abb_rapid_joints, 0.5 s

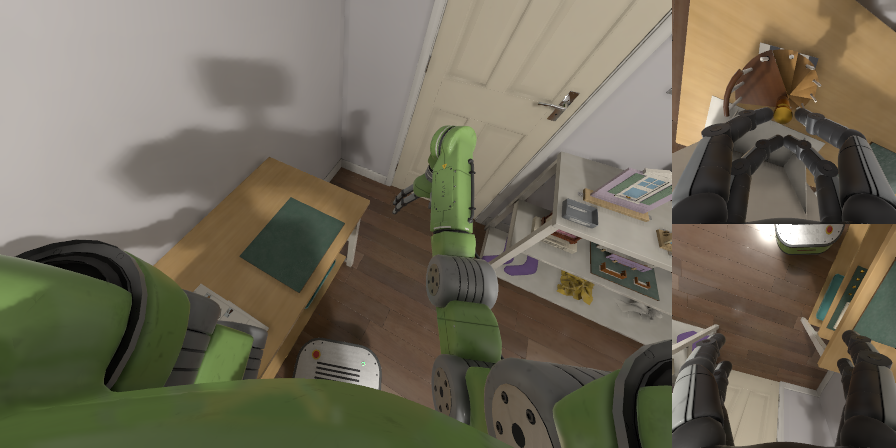R joints -2 6 71 34 123 144 35, 568 -177 277, 0 0 -100, 0 100 0, 126, tips 18 -74 147, 18 74 147, -18 74 147, -18 -74 147. L joints 93 -6 84 23 132 132 -136, 63 641 226, 1 -7 -100, 100 9 0, 23, tips 19 19 146, 18 -20 146, -18 -6 147, -18 6 147. Torso joints 838. Base. Camera 100 14 871, 53 9 -85, 17 -99 0
T_ROB_R: MoveAbsJ [-2.2,5.9,71.1,33.7,123.2,143.8,35.4], vmax, fine, tool0;
T_ROB_R: g_MoveTo 126.1;
T_ROB_R: Set_thumb [18.4,-73.8,146.7];
T_ROB_R: Set_index [18.4,73.6,146.7];
T_ROB_R: Set_middle [-18.4,73.6,146.7];
T_ROB_R: Set_ring [-18.4,-73.6,146.7];
T_ROB_L: MoveAbsJ [92.7,-6.2,84.1,22.9,132.1,132.1,-135.9], vmax, fine, tool0;
T_ROB_L: g_MoveTo 22.9;
T_ROB_L: Set_thumb [18.6,19.0,146.3];
T_ROB_L: Set_index [18.4,-19.8,145.9];
T_ROB_L: Set_middle [-18.4,-6.5,146.9];
T_ROB_L: Set_ring [-18.4,6.1,147.0];
Set_torso [837.9];
Set_base [0.0,0.0,0.0];

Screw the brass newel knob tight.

T_ROB_R: MoveAbsJ [-2.2,6.0,71.1,33.7,123.2,143.8,35.5], vmax, fine, tool0;
T_ROB_L: MoveAbsJ [92.7,-6.1,84.0,22.9,132.1,132.1,-135.9], vmax, fine, tool0;
T_ROB_L: g_MoveTo 0.0;
T_ROB_L: Set_thumb [18.7,-8.8,132.4];
T_ROB_L: Set_index [18.4,17.9,125.3];
T_ROB_L: Set_middle [-18.4,30.6,120.0];
T_ROB_L: Set_ring [-18.4,-31.0,120.1];
Set_base [-0.2,0.1,0.0];
